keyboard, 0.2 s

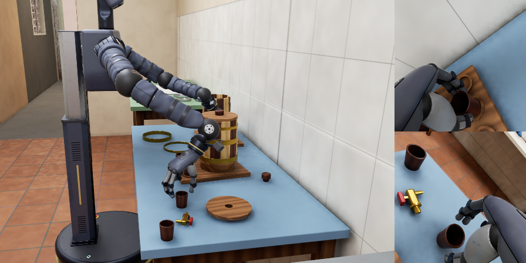R -43 504 1060, 0 100 0, -89 0 -45, 56, tips 15 11 124, 24 82 126, 7 82 125, -10 40 66, -21 39 59. L 142 493 1720, 0 100 -1, -97 -1 -23, 30, tips 15 -23 124, 24 -68 125, 6 -69 125, -10 -43 56, -22 -42 51. Base. Camera 559, 0 27 96, 100 -2 0

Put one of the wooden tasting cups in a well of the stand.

R> d1 f9 L> f5 x14
